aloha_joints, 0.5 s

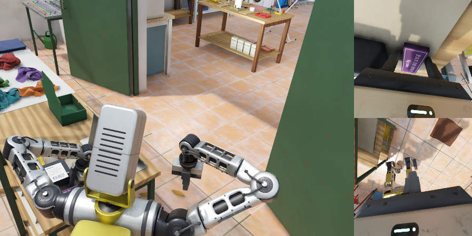R joints 150 59 -117 132 -52 91 66, 272 -210 244, 0 0 -100, 0 -100 0, 0. L joints 107 56 -126 113 -86 90 9, 338 317 28, -29 29 -91, -70 -71 0, 65. Torso joints 359. Base. Camera -575 -283 1114, 83 12 -55, 18 -98 6
[1.863, 0.970, -2.194, 1.969, -1.497, 1.577, 0.153, 0.59, 2.612, 1.029, -2.037, 2.308, -0.900, 1.591, 1.160, 0.00, 0.359, 0.000, 0.000, 0.000]

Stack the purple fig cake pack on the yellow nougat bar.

[1.863, 0.970, -2.194, 1.968, -1.497, 1.577, 0.152, 0.44, 2.613, 1.029, -2.037, 2.308, -0.900, 1.592, 1.160, 0.00, 0.359, 0.000, 0.000, 0.000]
